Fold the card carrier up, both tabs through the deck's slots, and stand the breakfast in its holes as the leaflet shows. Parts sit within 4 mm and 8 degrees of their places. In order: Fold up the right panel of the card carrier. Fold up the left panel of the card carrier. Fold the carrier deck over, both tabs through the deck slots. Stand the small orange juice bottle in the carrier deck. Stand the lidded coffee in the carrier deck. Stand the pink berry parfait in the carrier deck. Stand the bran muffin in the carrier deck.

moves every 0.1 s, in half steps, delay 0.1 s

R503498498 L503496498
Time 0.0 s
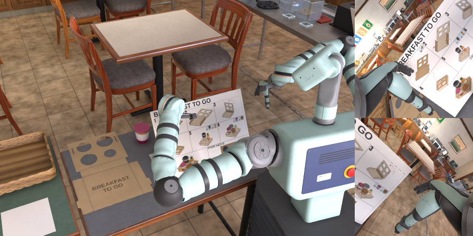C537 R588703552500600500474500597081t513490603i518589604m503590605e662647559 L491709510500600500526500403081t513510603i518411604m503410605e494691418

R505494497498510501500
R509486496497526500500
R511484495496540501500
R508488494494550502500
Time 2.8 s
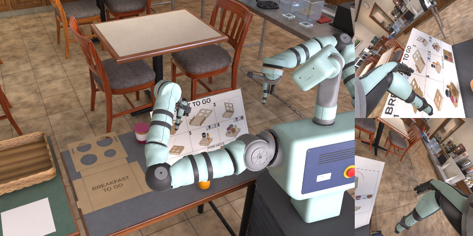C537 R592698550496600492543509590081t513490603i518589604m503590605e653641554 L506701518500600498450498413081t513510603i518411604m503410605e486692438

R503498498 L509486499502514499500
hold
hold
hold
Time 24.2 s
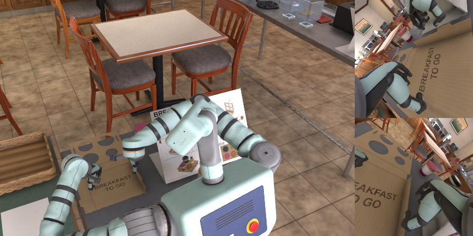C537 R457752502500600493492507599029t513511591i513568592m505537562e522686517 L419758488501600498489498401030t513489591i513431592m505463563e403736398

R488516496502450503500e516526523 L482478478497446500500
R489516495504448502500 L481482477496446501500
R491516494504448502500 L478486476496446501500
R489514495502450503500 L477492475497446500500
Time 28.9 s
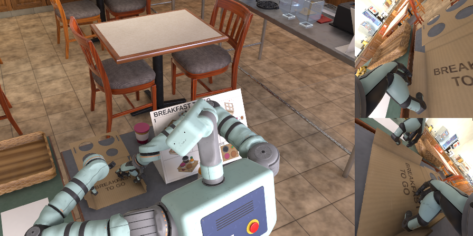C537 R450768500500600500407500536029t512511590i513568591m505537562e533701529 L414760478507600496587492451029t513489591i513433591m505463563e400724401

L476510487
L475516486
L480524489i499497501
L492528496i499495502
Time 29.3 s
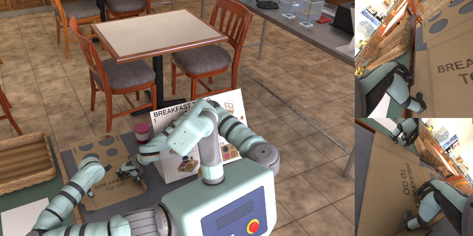C537 R450768500500600500407500536028t513511590i513568591m505537562e533701529 L409763476508600496587491451026t513489591i514438590m505463563e400725395

Rt502500501 L505520504i499495501
L515508507
L517498507
Rt501500500 L519490509
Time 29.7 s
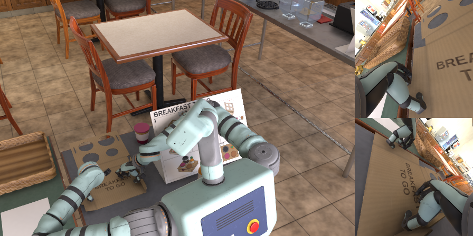C537 R450768500500600500406500535029t513511591i513568591m505537562e533701529 L410767476508600496587491451029t513489591i513433591m505463563e400728397

L519484509
L519478509
L521476509
L524476510
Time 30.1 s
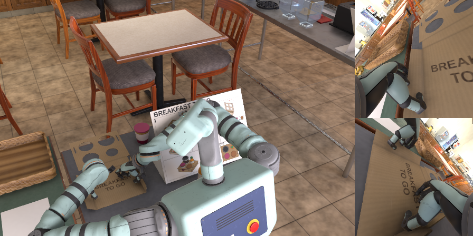C537 R450768500500600500406500535029t513511591i513567591m505537562e533701529 L414763478508600496587491451029t513489591i513432591m505463563e400726401

L526480513
L529486514i500501500
Ri499502502 L529492514
L530498515i501505499e506512530
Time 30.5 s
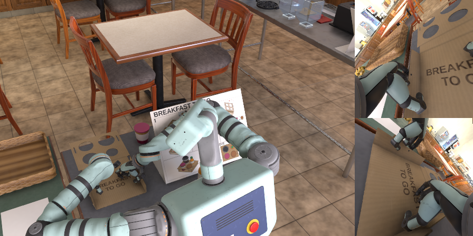C537 R450768500500600500407500536029t513511591i513567591m505537562e533701529 L419761481508600496587491452031t513489591i512428592m505463562e400725407

Re500518500 L529504514e507518527
L528510512i502510498
L527518510i502512498m500501499
Rt502500500 L526524509i503515498
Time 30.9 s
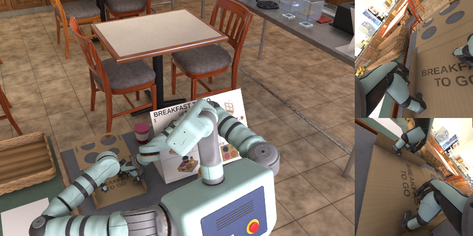C537 R450768500500600500407500536028t513511591i513566591m505537562e533702529 L423761483506600496588493453034t513489591i511422591m505463563e401726412

L522528507i503518498
Ri500504502 L521530505i504521499
Ri499504501 Li504523498m500499501
L517526500i504525498m500500502
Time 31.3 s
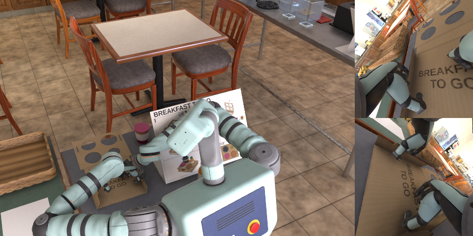C537 R450768500500600500407500536028t513511591i513566591m505537562e533702529 L424763484503600497589496455034t513489591i511421590m505465560e401727415

Ri499505501 Li505527497
Li505528497
Lm500499502
Rt501499500 Li500502500m500499501
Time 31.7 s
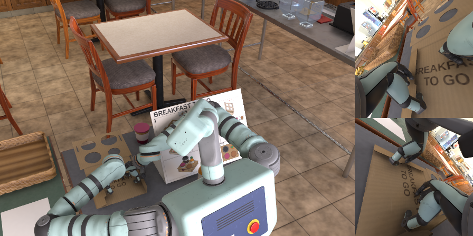C537 R450768500500600500406500535028t513511590i513567591m505537562e533702529 L426766485507600496587492452021t513489591i516448587m505465561e402730414

R501512502500500500500i499505502 Li499496502
Li498492503
Li498490504
Li498489503
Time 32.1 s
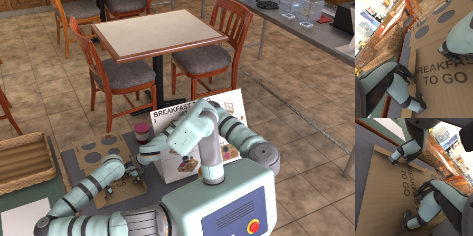C537 R450768500500600500406500535028t514511590i513567591m505537562e534702529 L426766484508600496587491451023t513489591i515445589m505464562e402730413

Li498489502
R502512499 Li498490502
Li498492501
Rt500499500 Li499494501
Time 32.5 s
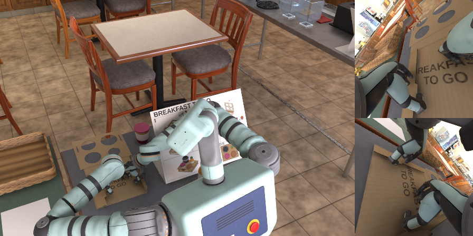C537 R450768500500600500406500535028t513511590i513568591m505537562e534702529 L426766484508600496587491451028t513489591i513433591m505464562e402730413

hold
Ri499505502
Li499499500
hold
L500498500i499500500
Rt500498500 L496486498i500501500
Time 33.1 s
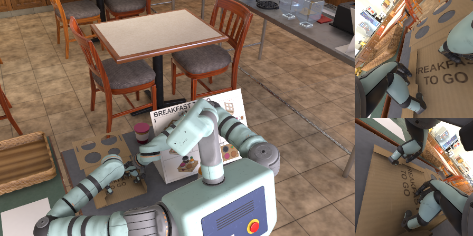C537 R450768500500600500406500535028t513511590i513568591m505537562e533702529 L426766484508600496587491451030t513489591i513430592m505464562e402730413

L488474494
L476470487i500502500
L464472484
L459482480
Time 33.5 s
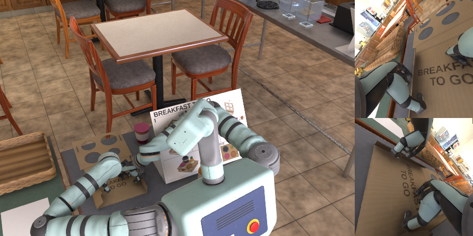C537 R450768500500600500406500535029t513511590i513568591m505537562e533702529 L422761482508600496587491451029t513489591i513431592m505464562e400725408

L461492483i500501500e497500465
L479498491e502508482
hold
L500498500
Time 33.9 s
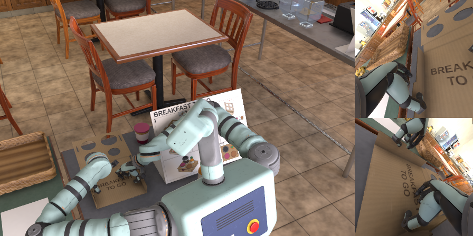C537 R450768500500600500406500535029t513511590i513568591m505537562e534702529 L416759479508600496587491451029t513489591i513432592m505464562e400725403

hold
hold
L507478503t500498500i500502500
L511460505500502500500t500497499i500503499
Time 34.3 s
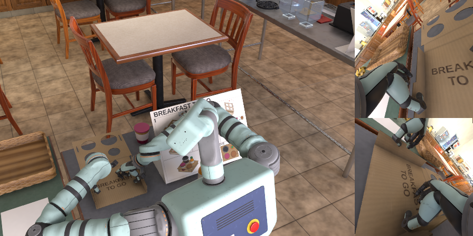C537 R450768500500600500406500535029t513511590i513568591m505537562e534702529 L416759479508600496587491451029t513489591i513432592m505464562e400723404

L509462506500516500500t500498500i500502500
Ri499505502 L505472507502534499500t500497500i500503500
L504480509503546500500t500500501i500500501
R503510500i499505503 L505486514503552500500i500499500e506538488
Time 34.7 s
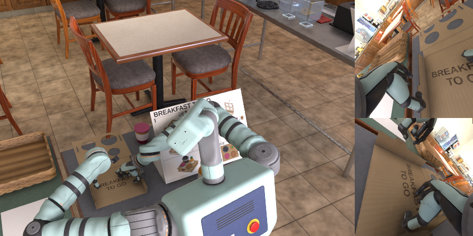C537 R450768500500600500406500535029t513511590i513568591m505537562e534702529 L417751481507600495577492436024t513486590i513435591m505464562e399723402

R503500500500504500500 L507494520503556500500t500501500i500499500e509548496
R503488500499512498500t500499500 L509498523503556500500e511546502
R502474503497526500500i499504502 L510500525503556500500e515544507
R504460502497538500500t500501500i500500499 L512504524503556500500e515544511
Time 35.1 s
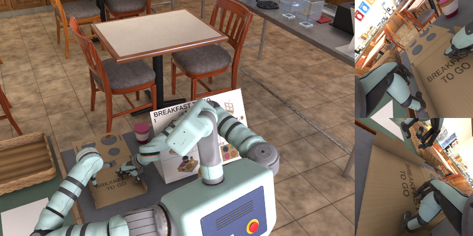C537 R450766501500600499409500542032t513510591i512572594m505537562e533700529 L418751486505600495544493410026t513487591i513434592m505464562e402732402

R506458501499544498500i501496498 L512508524506556501500
R508460504498548497500i501496498 L510512525504556499500
R509460509498550497500 L510514525503558500500
R510464510498550497500 L510516525504558502500e518534532
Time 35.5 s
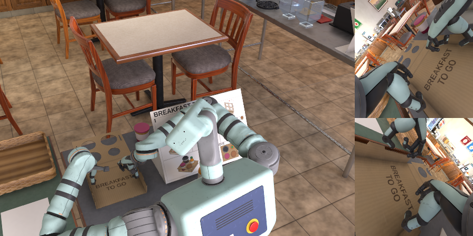C537 R451758502500600497429502570029t513511591i513569592m505537562e529692524 L420753491503600496502496400026t513487591i513434592m505464562e404740405

R511464512496550498500 L508518526504556502500e519532538
R513464515497550500500 L508518526503556500500e517524542
R516468516499550498500 L511518526503556500500e517518544
R516470518498550497500 L508520526504556502500e516514547
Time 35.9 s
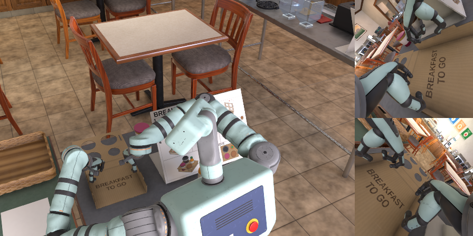C537 R453750505500600494461505592029t513511591i513568592m505537562e526686521 L421758497501600497459498409026t513487591i513434592m505464562e408745414

R518476522498550497500 L507522524504556502500e517510549
R519486523498548497500 L508524521503552500500e519508548
R516504518498548497500 L506528515503538500500
R513524511498546497500 L505532507503522500500
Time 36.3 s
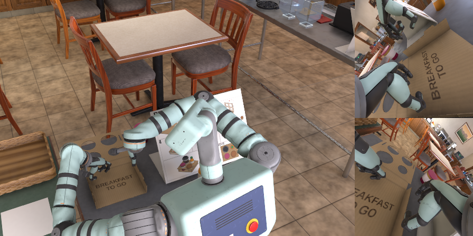C537 R456747510499600492498508600029t513511591i513568592m505537562e524684518 L422763502501600499426500432026t513487591i513434592m505464562e411747423

R506532505499534498500 L504528502
R503534500500518500500 L503520500
R504534499 L502512499498500501500
R503532500500502500500
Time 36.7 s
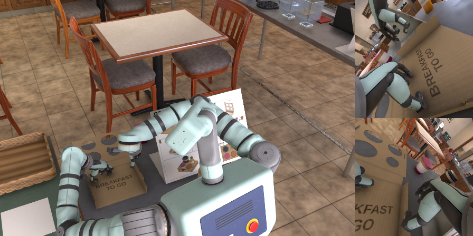C537 R457754510499600491520509598029t513511591i513568592m505537562e521689517 L423768503500600501422501437025t513487590i513434591m505464562e413748423

R500528503 Lt501500500
R501524502
R503512500
hold
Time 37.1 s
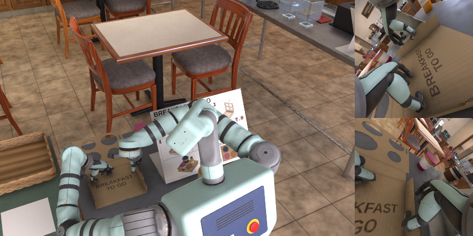C537 R458760510499600491520509598029t513511591i513568592m505537562e520692517 L423768503500600500422500437025t513487590i513434591m505464562e413748424

R500498500
Li500500502
hold
hold
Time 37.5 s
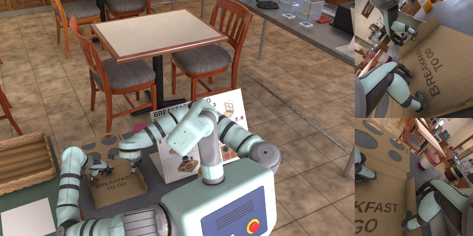C537 R457760510499600491520509598029t513511591i513568592m505537562e520692517 L423768503500600500422500437025t513487590i513435591m505464562e413748424

R493496497 Lt501500501
R485496496
R488498496500498500500
R493498497 Li499499502
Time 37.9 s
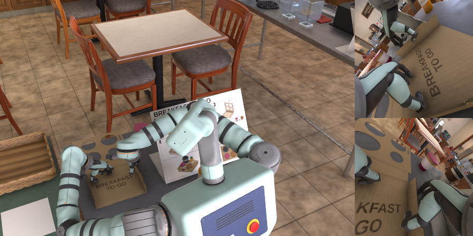C537 R455760510499600491520509598029t513511591i513568592m505537562e518693515 L423768503500600500422501437025t513487590i513435591m505464562e413748424

hold
R501498502500500503500i500499499
R509498506e508508511
R515498507500500500500e511506512 Lt502499501
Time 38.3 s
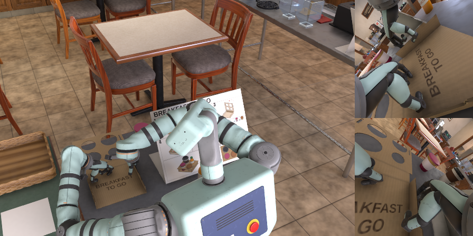C537 R455760510498600491519509598029t513511591i513567591m505537562e519693516 L423768503501600500422501438025t513487590i513435591m505464562e413748424

R512498504e505504507
Li499499503
hold
hold
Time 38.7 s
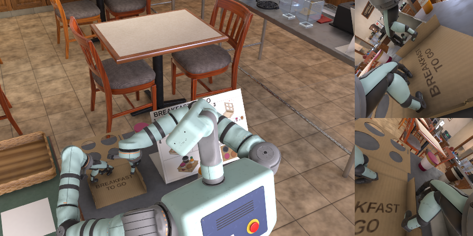C537 R457760510498600491519509598028t513511591i513567591m505537562e520693517 L423768503501600500422501438025t513487590i513435591m505464562e413748424

hold
Le494494495
Li499498502e478470486
Li499497502e467452481
Le468444483
